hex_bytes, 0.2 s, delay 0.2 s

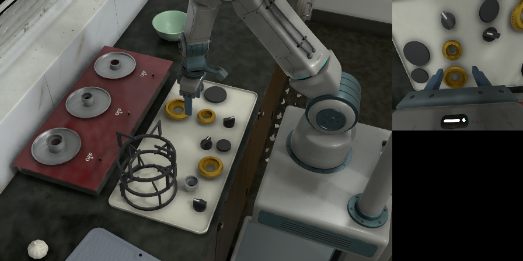R 1 994 1019, -1 100 1, -31 0 -95, 71. Camera 1067, 1 74 67, 100 -1 0

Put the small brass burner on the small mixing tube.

84B7E585B8008008005BA
